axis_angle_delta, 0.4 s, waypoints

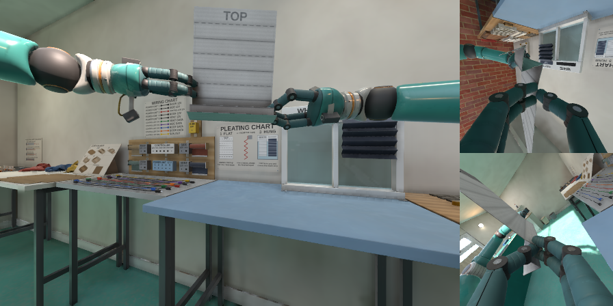R 584 -94 1082, 8 100 -5, 76 -9 -64, 0, tips 0 -3 143, 12 1 145, -12 0 145. L 576 87 1128, 33 -94 -2, 94 33 6, 0, tips 0 7 144, 12 -5 146, -12 -6 145. Base. Head 0 0. Camera 186 0 986, 100 0 0, 0 -100 0

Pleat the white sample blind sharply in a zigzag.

right position: 0.0 0.0 -1.4; rotation: -0.17 0.98 -0.09 5.7; thumb: 0.0 2.6 -1.7; index: 0.0 -2.2 -1.3; middle: 0.0 -2.2 -1.3
left position: 1.5 0.0 -1.5; rotation: -0.02 1.00 0.02 40.3; thumb: 0.0 -3.0 -2.2; index: 0.0 2.6 -1.5; middle: 0.0 2.3 -1.3
base: 0.0 0.0 0.0
